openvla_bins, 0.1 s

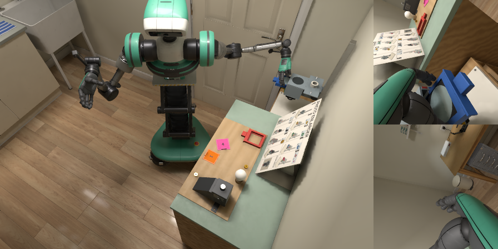R -406 -131 1043, 63 50 -60, -63 78 0, 96, tips 15 -12 123, 21 106 124, 4 106 125, -13 107 122, -28 104 102. L 655 -306 1611, 43 71 57, 50 -71 51, 96, tips 19 9 124, 23 -106 124, 7 -103 126, -10 -42 56, -22 -42 51. Base. Camera 2064, -4 -59 -81

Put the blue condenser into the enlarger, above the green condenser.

128 128 128 128 128 128 255 128 128 128 128 128 128 128 128 128 128 128 128 128 128 128 122 118 133 128 129 128 255 127 129 128 128 128 128 128 127 128 128 129 130 128 128 128 128 128 128
